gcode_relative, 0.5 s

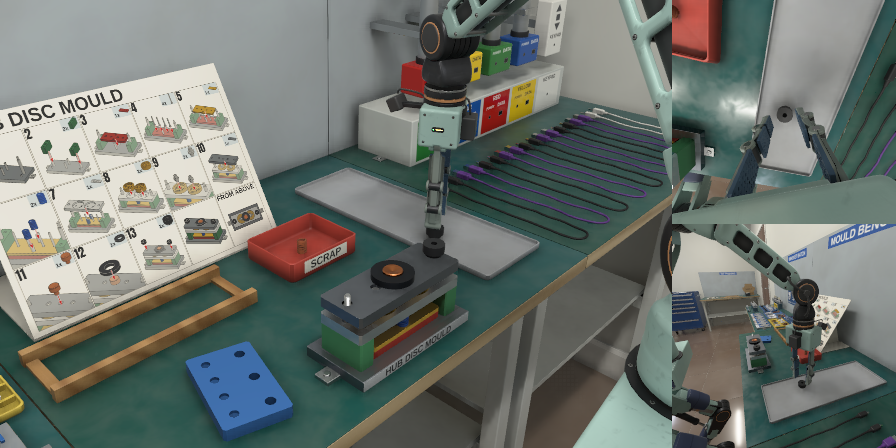R 494 -258 55, 0 1 -100, 38 -93 -1, 42. Base. Camera -21 633 561, 56 -69 -46, -77 -63 0

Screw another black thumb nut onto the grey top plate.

G91 G1 X0.7 Y-1.1 Z-15.5
